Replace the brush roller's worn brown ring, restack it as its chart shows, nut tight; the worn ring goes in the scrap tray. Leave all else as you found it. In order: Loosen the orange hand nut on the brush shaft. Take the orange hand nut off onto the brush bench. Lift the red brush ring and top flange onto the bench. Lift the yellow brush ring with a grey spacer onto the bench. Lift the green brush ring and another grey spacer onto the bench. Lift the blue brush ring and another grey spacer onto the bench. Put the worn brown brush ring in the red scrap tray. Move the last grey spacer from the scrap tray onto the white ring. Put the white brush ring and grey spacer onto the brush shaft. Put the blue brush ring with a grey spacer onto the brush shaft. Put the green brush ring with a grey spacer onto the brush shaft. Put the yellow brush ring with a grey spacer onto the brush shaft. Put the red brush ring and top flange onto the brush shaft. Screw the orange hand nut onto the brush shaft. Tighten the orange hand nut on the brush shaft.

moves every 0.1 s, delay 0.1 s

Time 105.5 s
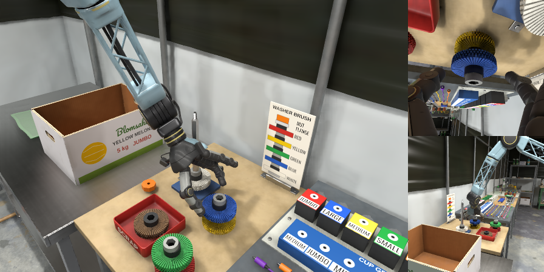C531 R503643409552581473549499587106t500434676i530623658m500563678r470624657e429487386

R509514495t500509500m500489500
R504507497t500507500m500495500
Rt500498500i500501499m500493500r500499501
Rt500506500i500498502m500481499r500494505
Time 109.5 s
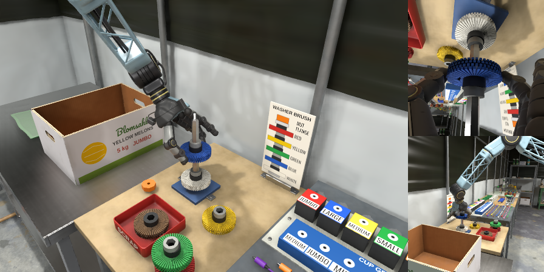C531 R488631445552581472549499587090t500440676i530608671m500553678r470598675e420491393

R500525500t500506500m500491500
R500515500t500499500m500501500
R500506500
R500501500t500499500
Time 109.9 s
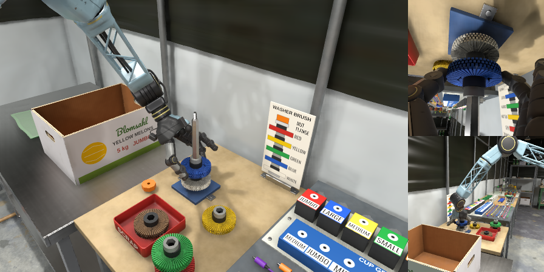C531 R488641445552581473549498587093t500438676i530608671m500555678r470598676e420497395

Rm500501500
Rt500498500m500502500
Rt500494500i500506496m500509500r500509495
Rt500489500i500508494m500511500r500515491
Rt500493500i500508494r500519487
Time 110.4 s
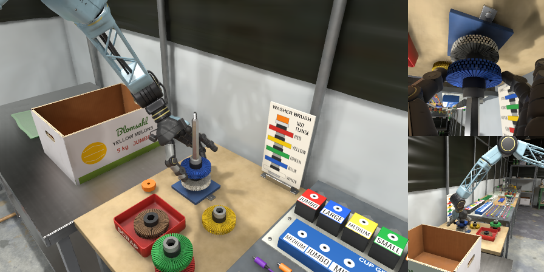C531 R488641445552581473548498588102t500434676i530610669m500560678r470602673e420497395

Rt500498500i500508494m500504500r500517488
Rt500502500i500510492r500512490
R497496501i500508493r500508494
R493488504t500501500
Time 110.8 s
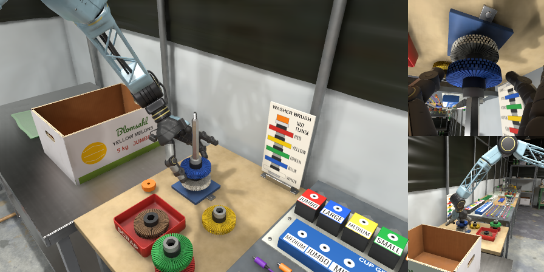C531 R488641445552581473548498588112t500430676i530619662m500566678r470620661e420497395

R486482504i500503497
R480480500i500504496r500501499
R471481492
R461482480500501500500
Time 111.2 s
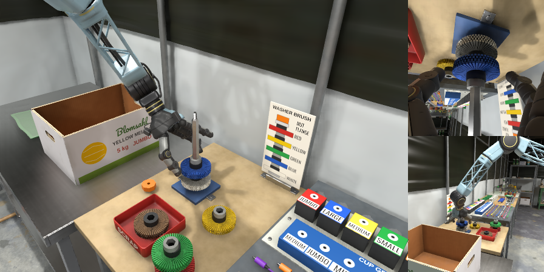C531 R481633446552581473548498588111t500431676i530621660m500566678r470624657e414487394

R456484469500502500500i500503497e479465492
R457486461499504500500e482467490
R465492455499506501500
R477497448499508501500
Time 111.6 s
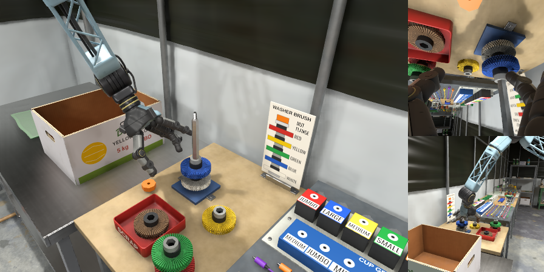C531 R463627432552581472551497586111t500431676i530621661m500566678r470625657e405472391

R491501444499511500500i500503497
R506505442499513500500
R516509443499514501500
R523511444500515501500i500503497e526502488
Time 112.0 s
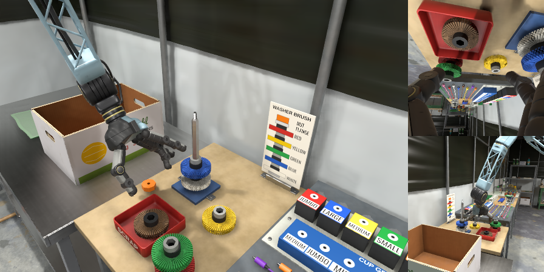C531 R459627411548581465562497578111t500431676i530620661m500566678r470625657e405468388

R524512446500516501500e530505488
R524512448499517500500i500503497e531507488
R521510455499516500500i500506494e527507489
R515507467500512500500
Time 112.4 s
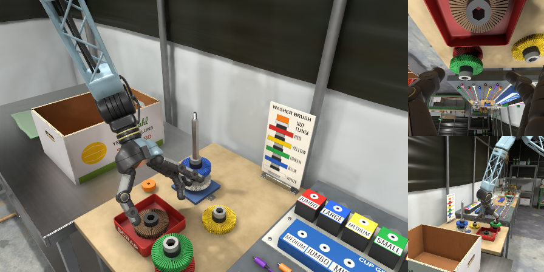C531 R470633384536581453581498559111t500431676i530618663m500566678r470625657e419470381

R508504480500507500500i500507494
hold
Ri500503497
Ri500503497
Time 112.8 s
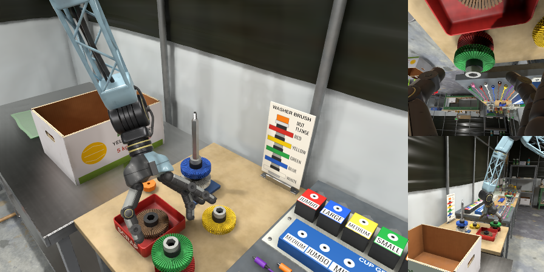C531 R473635377532581450586498551111t500431676i530622659m500566678r470625657e422471380

hold
R502505497i500505496
R504514493500502500500
R506522489t500504500i500503497m500497500
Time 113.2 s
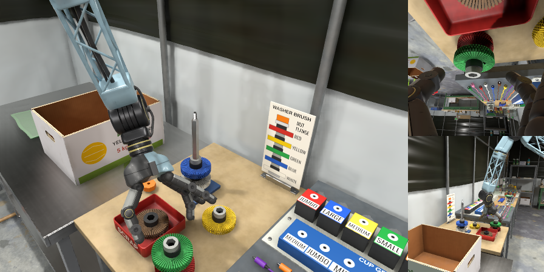C531 R473636377532581450586498552111t500431676i530622659m500566678r470625657e422471380

R508525486500501500500t500507500m500494500
R508523485t500510500m500490500
R506517488t500510500m500489500
R504510493t500508500m500490500
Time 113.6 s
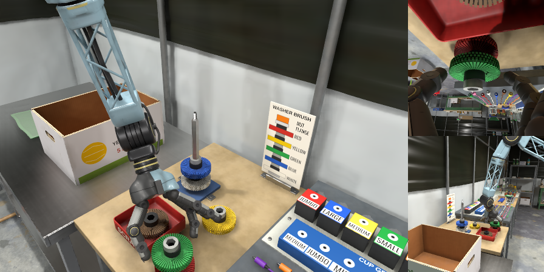C531 R477647370530581449587498550097t500438676i530625657m500559678r470625657e427481384

Rt500499500m500499500
R500501500t500501501i500497503m500489500r500497503
Rt500510501i500493506m500477498r500493506
Rt500518500m500468496
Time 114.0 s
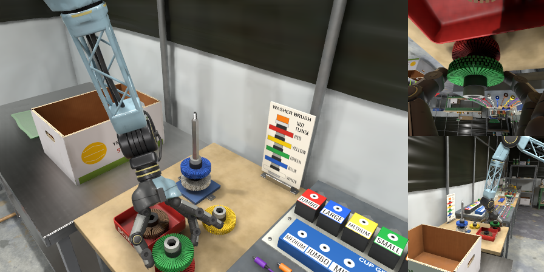C531 R477648369531581450587498550093t500439676i530624658m500555678r470624658e427482384

Ri500492506m500472496r500492506
Rt500524498i500492506m500468495r500492506
R500496500500502500500i500492506r500492506
R500487500500504500500i500492505r500492505
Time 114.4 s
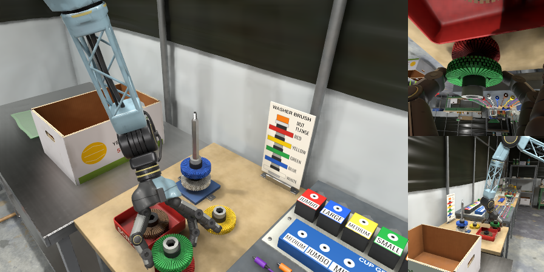C531 R477648369531581450587498550090t500439676i530615664m500553678r470615665e427482384

R501476504500511500500t500522498i500492505r500492505
R502466510500522500500i500492505m500467494r500492505e518482475
R505460518500531500500i500492505r500492505
R505457525500536501500i500492504r500493504
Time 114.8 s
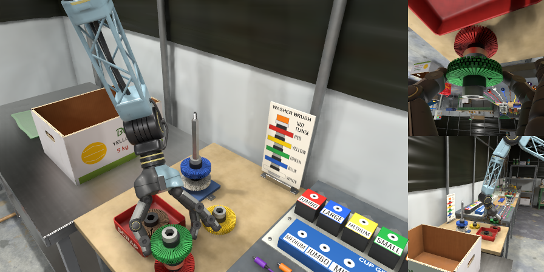C531 R477639371522581445594498533090t500440676i530606671m500553678r470606671e430476378

R504456531500537501500
R504458534500537501500
R505459536500537501500i500496502r500498501
R505460537500538501500e516506490
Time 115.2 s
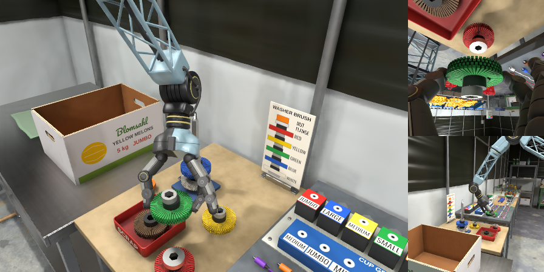C531 R479620384490581443598498480090t500440676i530598675m500553678r470599675e437473370

R505461537500537501500e516507490
R506462536500537501500e514507491
R507463537500537501500e511505492
R507465537500537501500e511503491
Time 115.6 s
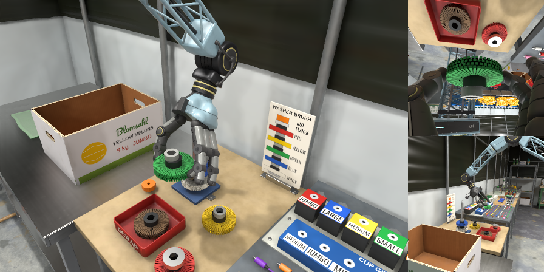C531 R480603400461581457573498431090t500440676i530595677m500553678r470598675e442475366

R506468537500538501500
R507470537500538501500
R508474537501537501500
R509480536501537500500
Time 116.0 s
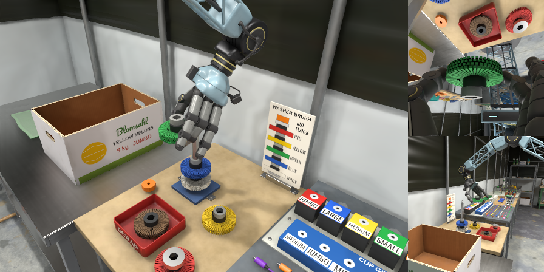C531 R483589417444581483525498403090t500440676i530594677m500553678r470598675e445475363

R512488535500537500500
R514496536500536500500
R514502533501532500500
R512505526501524500500
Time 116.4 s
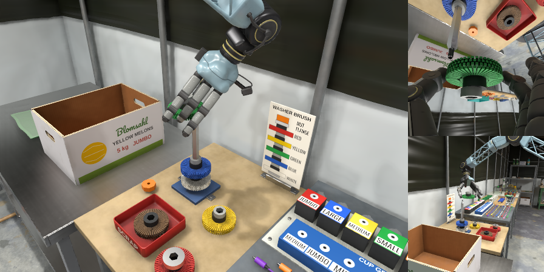C531 R488583435444581518467497406090t500440676i530594677m500553678r470598675e446472360

R509505516501515500500
R505503507
hold
R500499500
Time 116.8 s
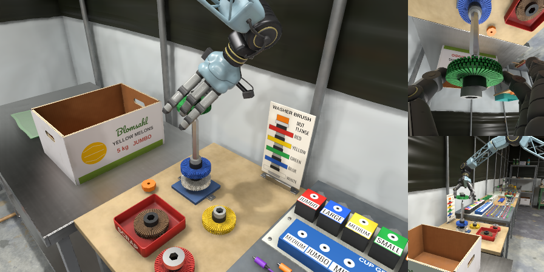C531 R491585441448581528450498413090t500440676i530594677m500553678r470598675e446473360

hold
hold
R501507500
R502515500
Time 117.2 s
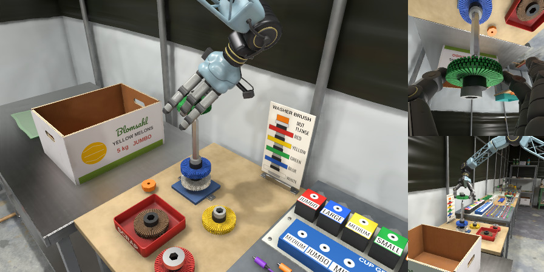C531 R491586441448581528450498413090t500440676i530594677m500553678r470598675e446474360

R501522500
R500525500
R500527500
R500528500
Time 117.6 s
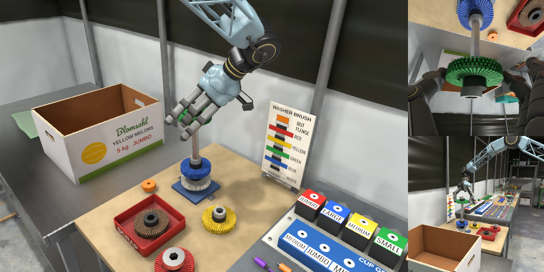C531 R492595441448581528450498413090t500440676i530594677m500553678r470598675e448478362

R500527500
R500529500
R500538500
R500547500
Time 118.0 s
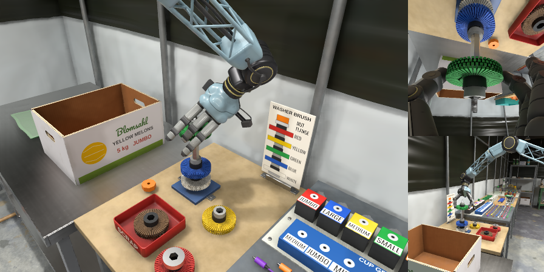C531 R492608441448581528450498413090t500440676i530594677m500553678r470598675e451485364

R500545500
R500537500t500516500m500475497r500499500
R500526500t500505500m500491500
R500516501t500499500m500501500r500501500
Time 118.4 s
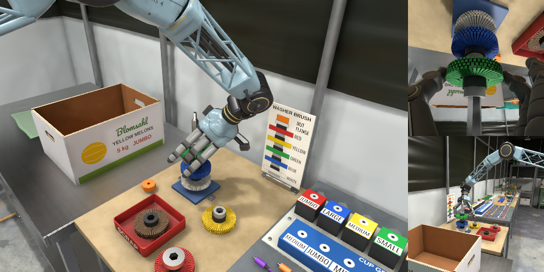C531 R492627441448581528450498413091t500439676i530594677m500554678r470597676e456499367

R500506501r500501500
R499501500t500499500
Rt500499500m500499500
R500500500t500497500m500502500
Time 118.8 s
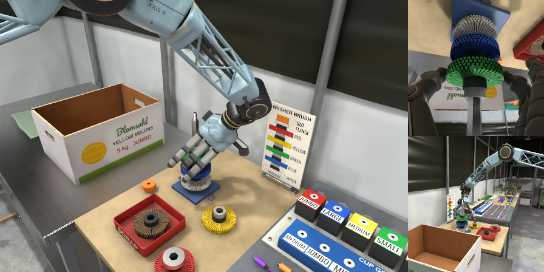C531 R492629442448581528450498413095t500438676i530594677m500556678r470598675e456500367

R501498500t500496501m500503500
R505492497
R510485493500499499500t500497500i500507497m500503500r500506497
R517481487498496496500t500496500i500517491m500505500r500514491
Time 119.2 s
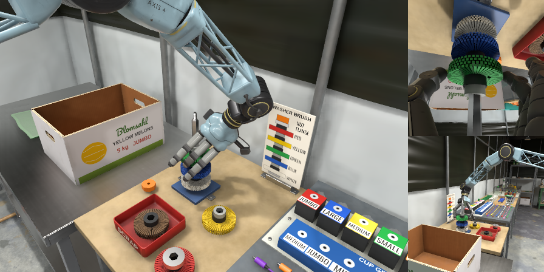C531 R493627441448581528450498413101t500434676i530595677m500558678r470598675e456499366

R522482481496492492500t500495500i500521487m500507500r500519487
R526492473494488487500i500519487m500506500r500518487
R526506464493484483500i500513490r500514490
R518523458492482481500i500509492r500508493
